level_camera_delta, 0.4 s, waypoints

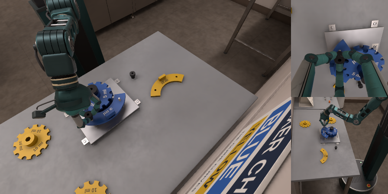R -209 469 222, 0 100 0, -10 0 99, 17, tips 0 -16 151, 14 8 151, -16 9 151. Base. Camera 575, -3 85 53, 100 3 0

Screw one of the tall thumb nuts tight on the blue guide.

R500511500500522500505t499527483i465482472m537478469 B500500500
